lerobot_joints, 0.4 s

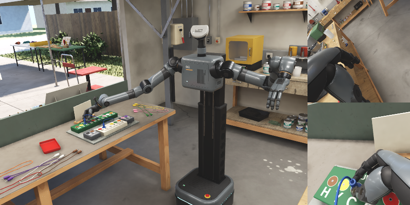R joints 37 36 17 32 14 -32 77, 681 -666 71, 70 21 -68, 12 -98 -18, 2, tips 16 33 123, 24 58 125, 6 45 63, -14 43 56. L joints -30 64 65 106 86 -91 -12, 332 636 360, 0 0 -100, -100 0 0, 96, tips 17 13 122, 29 -106 123, 6 -107 125, -18 -107 121. Torso joints 759. Base. Camera 1761 1093 879, -69 -65 -33, -67 74 -6
{"right_j1.pos": 36.8, "right_j2.pos": 36.0, "right_j3.pos": 16.8, "right_j4.pos": 32.4, "right_j5.pos": 14.4, "right_j6.pos": -32.0, "right_j7.pos": 77.0, "right_grip.pos": 2, "right_thumb_x.pos": 16.0, "right_thumb_y.pos": 33.2, "right_thumb_z.pos": 123.0, "right_index_x.pos": 24.5, "right_index_y.pos": 57.7, "right_index_z.pos": 124.8, "right_middle_x.pos": 5.6, "right_middle_y.pos": 45.3, "right_middle_z.pos": 63.4, "right_ring_x.pos": -13.6, "right_ring_y.pos": 43.3, "right_ring_z.pos": 56.1, "left_j1.pos": -30.1, "left_j2.pos": 64.3, "left_j3.pos": 65.2, "left_j4.pos": 106.4, "left_j5.pos": 86.2, "left_j6.pos": -91.5, "left_j7.pos": -12.5, "left_grip.pos": 100, "left_thumb_x.pos": 16.8, "left_thumb_y.pos": 12.6, "left_thumb_z.pos": 122.0, "left_index_x.pos": 29.1, "left_index_y.pos": -106.0, "left_index_z.pos": 123.5, "left_middle_x.pos": 5.6, "left_middle_y.pos": -106.9, "left_middle_z.pos": 124.6, "left_ring_x.pos": -18.0, "left_ring_y.pos": -107.0, "left_ring_z.pos": 121.0, "t1.pos": 758.6, "forward.pos": 0.0, "left.pos": 0.0, "turn_left.pos": 0.0}

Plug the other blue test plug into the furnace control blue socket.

{"right_j1.pos": 38.4, "right_j2.pos": 36.4, "right_j3.pos": 16.1, "right_j4.pos": 28.6, "right_j5.pos": 15.2, "right_j6.pos": -30.1, "right_j7.pos": 76.3, "right_grip.pos": 0, "right_thumb_x.pos": 19.0, "right_thumb_y.pos": 49.6, "right_thumb_z.pos": 117.0, "right_index_x.pos": 23.5, "right_index_y.pos": 42.7, "right_index_z.pos": 118.8, "right_middle_x.pos": 5.6, "right_middle_y.pos": 45.4, "right_middle_z.pos": 63.4, "right_ring_x.pos": -13.4, "right_ring_y.pos": 43.4, "right_ring_z.pos": 56.1, "left_j1.pos": -30.1, "left_j2.pos": 64.4, "left_j3.pos": 65.1, "left_j4.pos": 106.6, "left_j5.pos": 86.2, "left_j6.pos": -91.4, "left_j7.pos": -12.2, "left_grip.pos": 100, "left_thumb_x.pos": 16.8, "left_thumb_y.pos": 12.6, "left_thumb_z.pos": 122.0, "left_index_x.pos": 29.1, "left_index_y.pos": -105.9, "left_index_z.pos": 123.5, "left_middle_x.pos": 5.6, "left_middle_y.pos": -106.9, "left_middle_z.pos": 124.6, "left_ring_x.pos": -18.0, "left_ring_y.pos": -107.0, "left_ring_z.pos": 121.0, "t1.pos": 758.4, "forward.pos": 0.0, "left.pos": 0.0, "turn_left.pos": 0.0}
